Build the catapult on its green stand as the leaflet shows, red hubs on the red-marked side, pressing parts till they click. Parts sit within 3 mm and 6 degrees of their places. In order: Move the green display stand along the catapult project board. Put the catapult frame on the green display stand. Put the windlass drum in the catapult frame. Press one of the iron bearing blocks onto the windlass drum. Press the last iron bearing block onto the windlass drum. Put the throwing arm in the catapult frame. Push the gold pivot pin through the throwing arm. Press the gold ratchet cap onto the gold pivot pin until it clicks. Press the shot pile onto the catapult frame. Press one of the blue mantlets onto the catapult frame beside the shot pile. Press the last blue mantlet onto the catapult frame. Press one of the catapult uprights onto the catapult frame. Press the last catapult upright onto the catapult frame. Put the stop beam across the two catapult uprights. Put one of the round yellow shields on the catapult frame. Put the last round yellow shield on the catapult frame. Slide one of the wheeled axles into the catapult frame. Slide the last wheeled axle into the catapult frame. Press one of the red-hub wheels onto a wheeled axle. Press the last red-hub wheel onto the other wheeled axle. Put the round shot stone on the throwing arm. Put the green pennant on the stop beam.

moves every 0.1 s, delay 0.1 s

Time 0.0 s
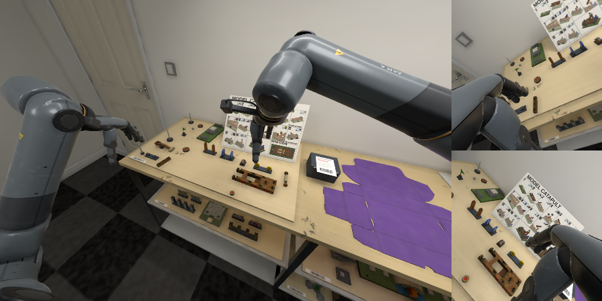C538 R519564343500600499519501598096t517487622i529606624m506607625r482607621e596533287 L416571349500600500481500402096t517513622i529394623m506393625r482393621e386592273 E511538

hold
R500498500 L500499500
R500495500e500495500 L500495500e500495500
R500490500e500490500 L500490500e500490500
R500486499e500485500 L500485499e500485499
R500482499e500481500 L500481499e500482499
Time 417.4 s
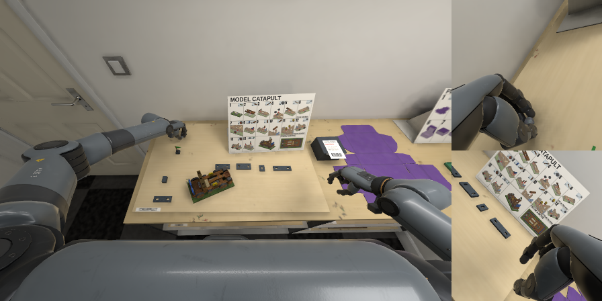C556 R601637306500600500473500596013t517526624i525567625m506544575r487540567e612560199 L430667392500600500451500413009t516467623i525441625m506441624r487460560e399576296 E500556

L501478499500501500500t502490497r500499498
L505468495500504500500
L512464488500508500500i499507497r500499499e482477495
L524474477500513499500t502489497
L534488467499517499500r500498499
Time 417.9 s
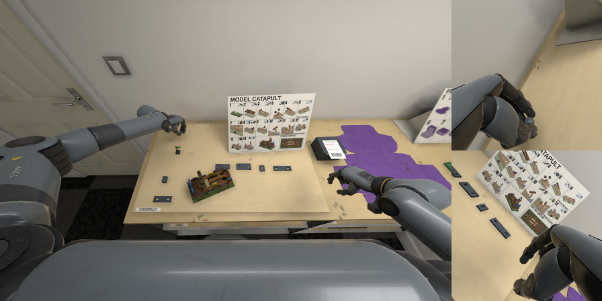C556 R601637306500600500473500596013t517526624i525567625m506544575r487540567e612560199 L433654390500600500445500416009t517467623i525442625m506442624r487459557e392568294 E500556

L539497463499519500500
L540499463500520500500
L540500462499520499500
L539500462499520499500
L539501462499520499500e502500502
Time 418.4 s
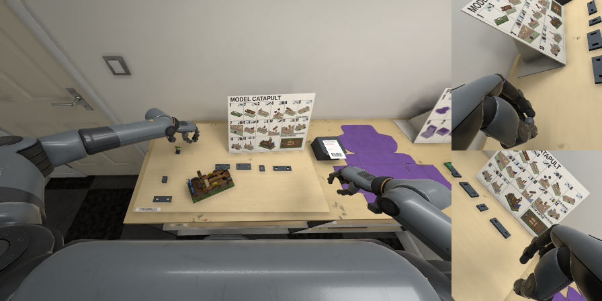C556 R601637306500600500473500596013t517526624i525567625m506544575r487540567e612560199 L454651371500600500420500440008t517466623i525441625m506442624r486457556e388566290 E500556

L540500462499519500500e504499505
L540500462499519500500e506501506
L540500463500520499500e508503507
L539500463500520499500
L538499464499519500500
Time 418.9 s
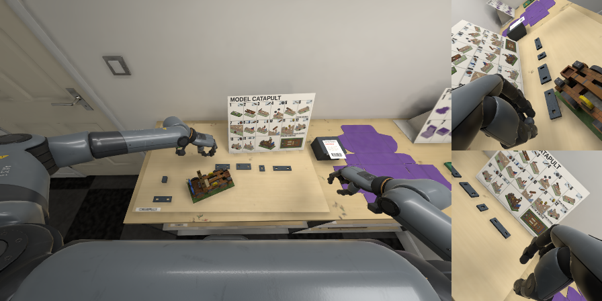C556 R601637306500600500473500596013t517526624i525567625m506544575r487540567e612560199 L476651350500600500403500474008t517466623i525441625m506442624r486457556e391566293 E500556

L535500467499517500500
L529501472500514500500
L522502478500511500500
L516504484499508500500
L510507491499505499500
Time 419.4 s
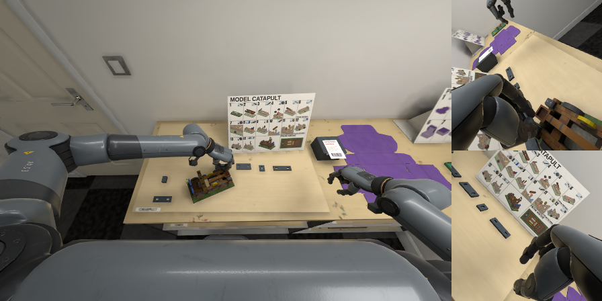C556 R601637306500600500473500596013t517526624i525567625m506544575r487540567e612560199 L493651334500600499400500503008t517466623i525441625m506442624r486457556e397570298 E500556

L504509496
L500507499
L500502500500500500500
hold
hold
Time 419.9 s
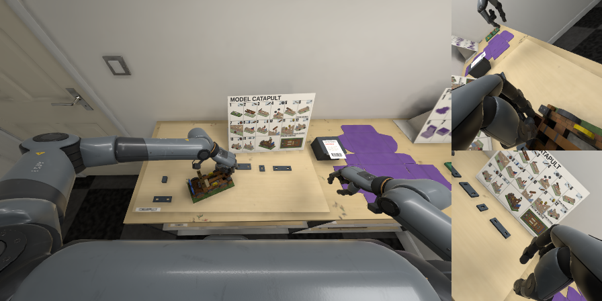C556 R601637306500600500473500596013t517526624i525567625m506544575r487540567e612560199 L496654331500600499400500508008t517466623i525441625m506442624r486457556e400572298 E500556

L500501498501500499500
L500501496501500498500
hold
hold
Li499509497
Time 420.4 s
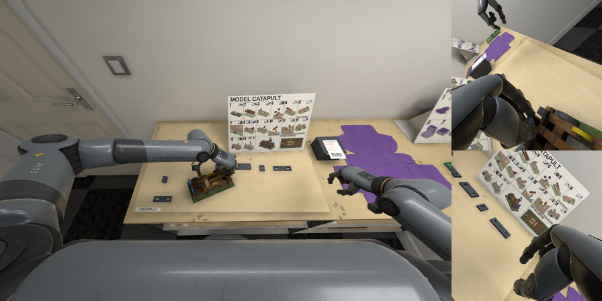C556 R601637306500600500473500596013t517526624i525567625m506544575r487540567e612560199 L496655330502600500400502508008t517466623i525441625m506442624r486457556e399572298 E500556

hold
L500501500
L500503500
L499505500
L499504500
L500503499
hold
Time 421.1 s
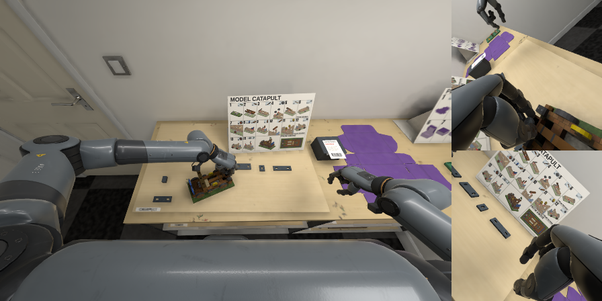C556 R601637306500600500473500596013t517526624i525567625m506544575r487540567e612560199 L496656331502600500400502508008t517467623i524442625m506442624r486457556e399573297 E500556

hold
Lt502491497i500506498m500502499
Lt501497499i500502499m500501500
Lt500501500i500499500m500499500
Lt500501500i500498500m500498500
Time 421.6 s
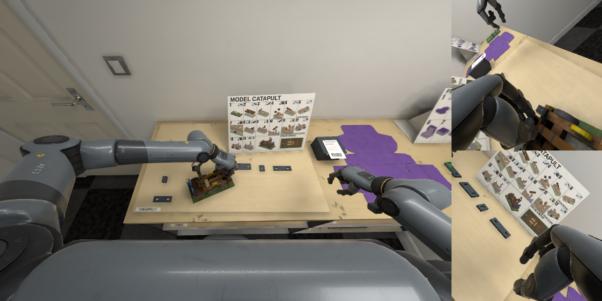C556 R601637306500600500473500596013t517526624i525567625m506544575r487540567e612560199 L496656331502600500400502508010t517468624i524442624m506442624r486457556e399573297 E500556

Lt500501500i500497500m500498500
Lt500502500i500497500m500497500
Lt500505500i501491501m500494500r500501502
Lt501508500i501488501m500493501r500501505
Lt501505500i501487501m500494501r500501505
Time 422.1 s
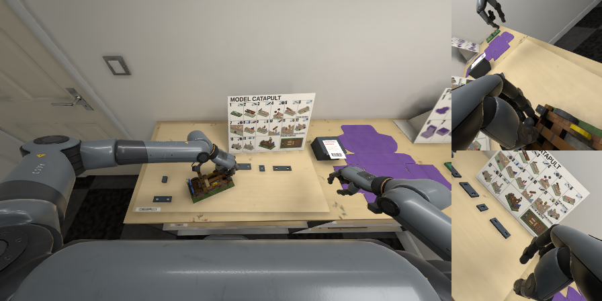C556 R601637306500600500473500596013t517526624i525567625m506544575r487540567e612560199 L496656330502600500400502508018t516472624i525439624m506436624r486457557e399573297 E500556

Lt500502500i501489501r500501505
Lt500499500i500496500r500501505
Li500502500r500501504
Li500504500r500501503
Li500504500
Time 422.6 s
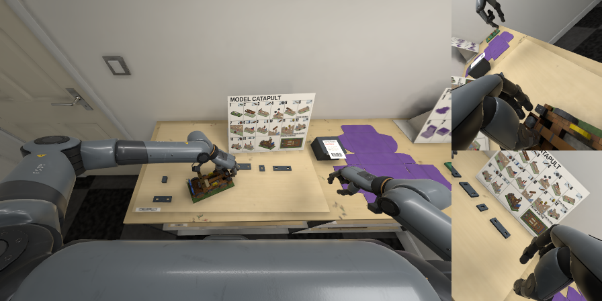C556 R601637306500600500473500596013t517526624i525567625m506544575r487540567e612560199 L496657330502600499400502508029t517475624i526429625m506432625r487459565e399573297 E500556

hold
hold
L500491500
L500480500
L500471500e493483502
L500467500e493481502
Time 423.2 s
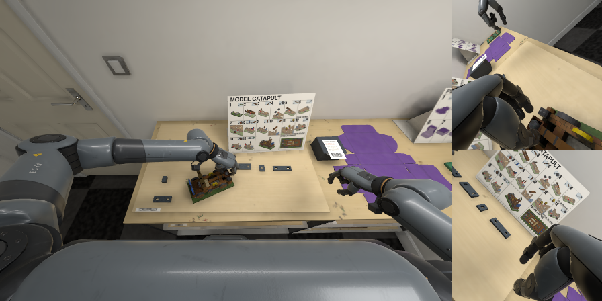C556 R601637306500600500473500596013t517526624i525567625m506544575r487540567e612560199 L496652330502600500400502508027t517475624i525431625m506432625r487460566e398571297 E500556

L500468500e493483501
L500473500
L499485500
hold
L500500500
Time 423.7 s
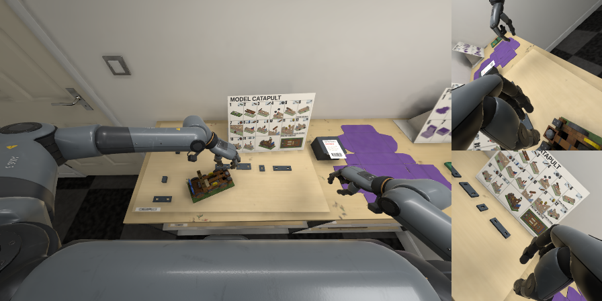C556 R601637306500600500473500596013t517526624i525567625m506544575r487540567e612559199 L496638330502600500400502508027t517475624i525432625m506432625r487460566e395563298 E500556

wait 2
Lt500504500i501494501m500503498
Lt500515502i502483503m500516486
Lt500528501i503471501m500521470
Lt500531498i503471497m500519460
Lt500523496i502481496m500508467
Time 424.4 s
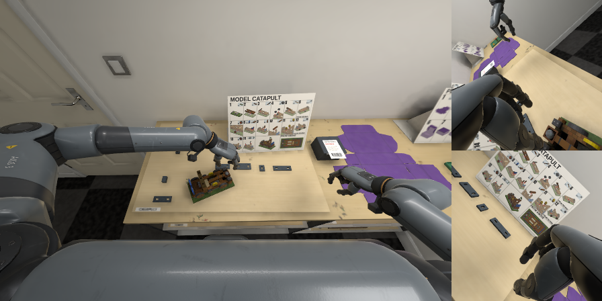C556 R601637306500600500473500596013t517526624i525567625m506544575r487540567e612559199 L496638330502600499400502508043t517490626i527414628m506448609r487460566e395563298 E500556

Lm500503484
Lm500501494
Lm500500497
L499500501500499500500t500498501i500503501
L493501504500494500500t500492502i499509501
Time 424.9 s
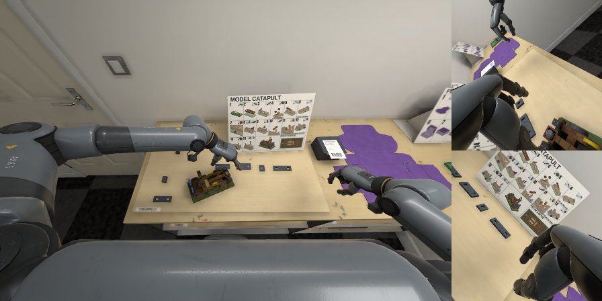C556 R601637306500600500473500596013t517526624i525567625m506544575r487540567e612559199 L496638330502600499400502508070t517513622i529395624m506457577r487460566e395563298 E500556

L486502508500488500500t500488502i499512501m500500499
L477503512500481500500t500487501i499511500
L471504517500476500500i499510499
L468505518500473500500i499511500
L466506519500472500500i499512500
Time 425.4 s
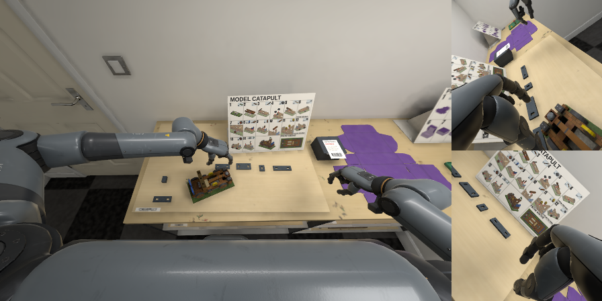C556 R601637306500600500473500596013t517526624i525567625m506544575r487540567e612559199 L487639336502600500402502481049t517499625i527411625m506456575r487460566e388563291 E500556

L466506519500471500500t500498498i499512500
L466505520501471500500t500492499i499512500
L466505520501471501500t500490500i499512500
L466505520500471501500t500490500i500505500
L466506520500471500500t500490500i500505500
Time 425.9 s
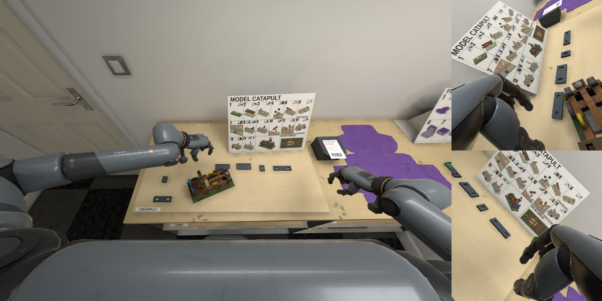C556 R601637306500600500473500596013t517526624i525567625m506544575r487540567e612559199 L468642346501600501426502432031t517490624i526430625m506456575r487460566e380568278 E500556

L466506520500471500500t500491500
L466506520500471501500t500490500
L466505520500471501500t500499499i500504499
L466505520501471500500t500496499i499507498m500500498r500500499e503511495
L466506520501471500500t500496500i500499500m500500501r500500501e504510498
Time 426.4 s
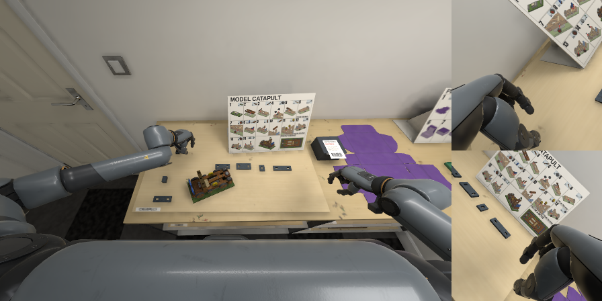C556 R601637306500600500473500596013t517526624i525567625m506544575r487540567e612559199 L449645357501600501473501404015t517477624i525435625m506456575r487460566e379575271 E500556

L467506519500471501500t500497501i500497501m500500501
L469506518499473501500t500500501i500497501m500500501r500500501
L473506516500477500500t500497499i500504499m500500499r500500499
L478507513500481500500t500498500i500499500m500500499r500500499
L486510508500487501500i500499500r500500501
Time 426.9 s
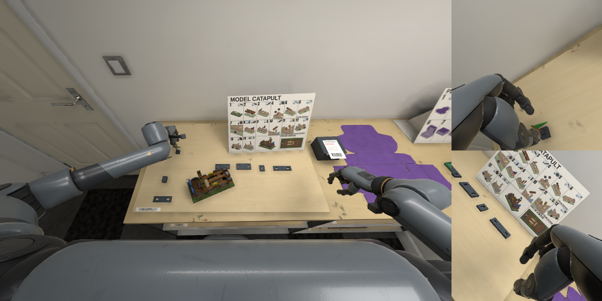C556 R601637306500600500473500596013t517526624i525567625m506544575r487540567e612560199 L431648367501600501523501403012t517474624i525436625m506456575r487460567e382581271 E500556

L493511504500493501500m500500501r500500501
L497508501i500499500
hold
hold
L501500500
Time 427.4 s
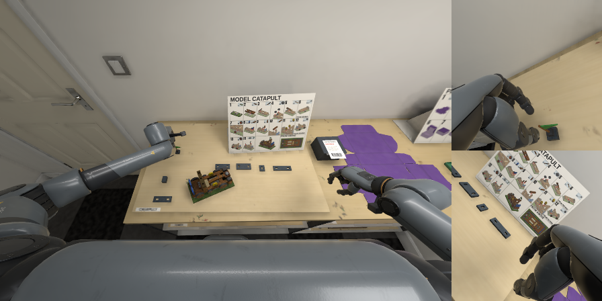C556 R601637306500600500473500596013t517526624i525567625m506544575r487540567e612560199 L426652369500600501536501407011t517473624i525435625m506456575r487460567e385584272 E500556

L501502500
L501511500501499500500
L500520500502499500500
L500524500501499500500
L500524500501499500500e507508501
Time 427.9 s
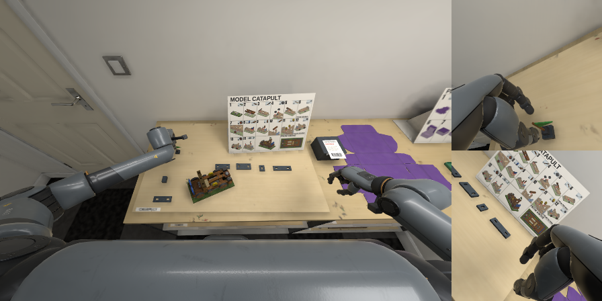C556 R601637306500600500473500596013t517526624i525567625m506544575r487540567e612560199 L427658369500600503537503407011t517473624i525435625m506456575r487460567e386587272 E500556

L500521499
L500516500
L500512500
L500508499
L499504499
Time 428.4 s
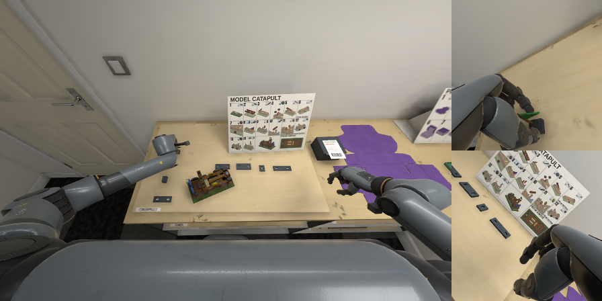C556 R601637306500600500473500596013t517526624i525567625m506544575r487540567e612560199 L427667369500600503537503407011t517473624i525435625m506456575r487460567e390591272 E500556

L500501500
hold
Lt500496500i500502500
Lt500494500i500504500
Lt500494500
Lt500494500i500504500
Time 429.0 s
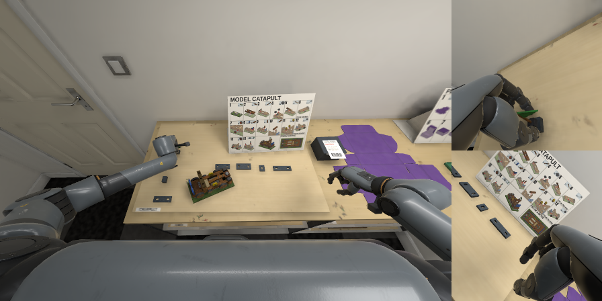C556 R601637306500600500473500596013t517526624i525567625m506544575r487540567e612560199 L427668369500600503537503407007t517470624i525436625m506456575r487460567e390592272 E500556

Lt500495500i500504500
Lt500500499i500504500
Lt500500499i500505500
Lt500495499i500502499m500500499r500500499
Lt501490498i500505498m500500498r500500498
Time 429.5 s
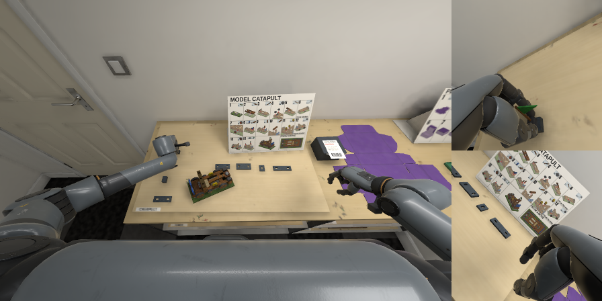C556 R601637306500600500473500596013t517526624i525567625m506544575r487540567e612560199 L427668369500600503537503407002t517467624i525441625m506456575r487460567e390592272 E500556

Lt501489497m500500497r500500497
Li499506498m500500497r500500497
L500498501m500500497r500500497
L499495501i500507497m500500497r500500497
L499492501t502492498m500500497r500500497
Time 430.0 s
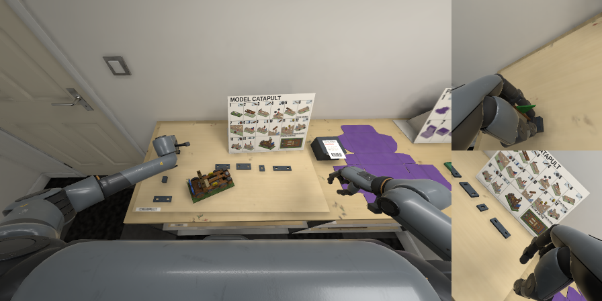C556 R601637306500600500473500596013t517526624i525567625m506544575r487540567e612560200 L427668369500600503537503407000t516464623i525441625m506456572r487460563e390592272 E500556

L500490500m500500497r500500497
L500488500
L500488500t502495499i500504499m500500497r500499498
L500492500
Lm500500499r500499500
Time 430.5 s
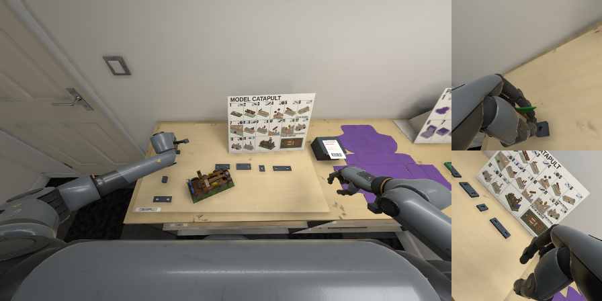C556 R601637306500600500473500596013t517526624i525567625m506544575r487540567e612560199 L427662369500600504537503407000t516464623i525441624m506456567r487459559e388589271 E500556

Lm500500501
hold
L500498500
L500489500500501500500
L500478500500502500500
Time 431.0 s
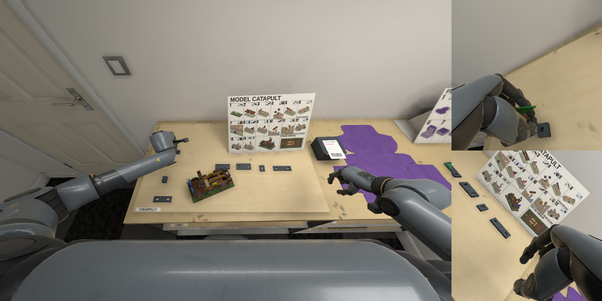C556 R601637306500600500473500596013t517526624i525567625m506544575r487540567e612560199 L427660369500600503537503407000t516464624i525441625m506456567r487459559e388589271 E500556

L500465500500505500500e486480500
L500456499500508500500e482473499
L504455494500515500500e480469494
L508461489500522500500t502494498i500507498
L511476485501526500500t502493498i499508498m500500499
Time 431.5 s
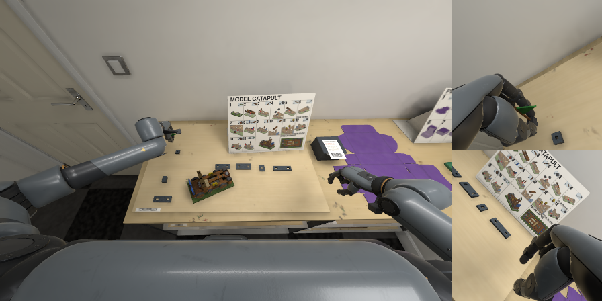C556 R601637306500600500473500596013t517526624i525567625m506544575r487540567e612560199 L428640367500600504519504402000t516464624i525441625m506456567r487459559e380578270 E500556

L515491482501528499500t502492498i499508497m500499498r500499498
L516499481500528499500t502490497i499509496
L515500481501528499500t502489497i499510496m500499498
L516500481501529499500m500500498
L516501480501529499500i499509497r500500499
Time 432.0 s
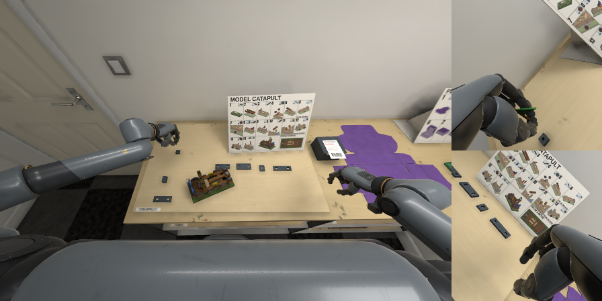C556 R601637306500600500473500596013t517526624i525567625m506544575r487540567e612560199 L436636357503600505468506406000t516464624i525442624m506455565r486458557e374565264 E500556

L516501481501529499500
L516500481500529499500
L516500481500529499500
L516500481500529499500
L515500481500528499500
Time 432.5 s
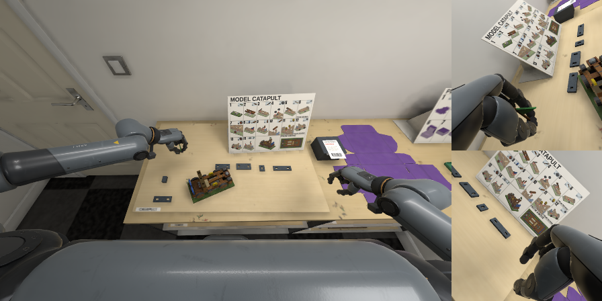C556 R601637306500600500473500596013t517526624i525567625m506544575r487540567e612560199 L445636347506600504423508437000t516464624i525441624m506455564r486458556e372554267 E500556

L516500480500528499500
L517500480500529499500
L517500481499530499500
L517500481499530498500
L516500481499529498500
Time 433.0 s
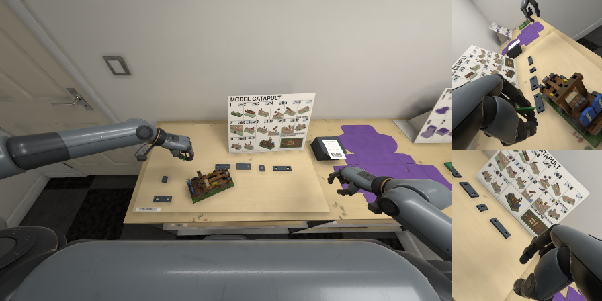C556 R601637306500600500473500596013t517526624i525567625m506544575r487540567e612560199 L454636336509600501402509485000t516464624i525441624m506455563r486458556e375552273 E500556

L516500481499529499500e510511517
L516500482499529499500e511508519
L517500481499528499500
L517500481499528499500
L514500484500525500500t504490497
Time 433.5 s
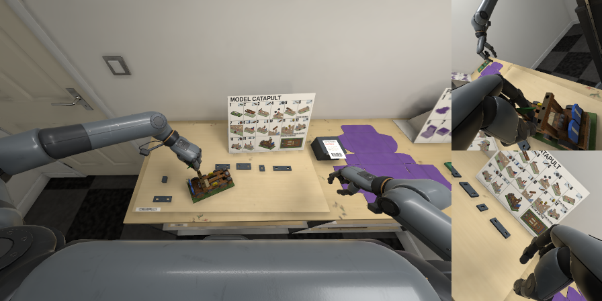C556 R601637306500600500473500596013t517526624i525567625m506544575r487540567e612560199 L464636325511599495408512538000t516464624i525441624m506455563r486458556e380558281 E500556

L512501486500521500500
L510502489499517500500t503492497i499509497
L507504492499513500500t502495498i499506498
L504507495500507500500t502496499i499505499m500500502r500500502
L502509498500503500500t502495499
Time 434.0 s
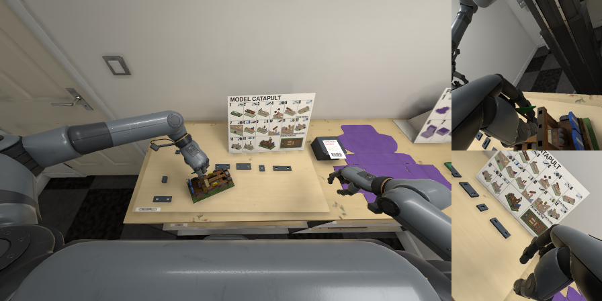C556 R601637306500600500473500596013t517526624i525567625m506544575r487540567e612560199 L469637319508599491426512566000t517465623i525441624m506455564r486458556e386563289 E500556

L501507499m500501503r500501503
Li500504498
hold
hold
L500499500500504501500
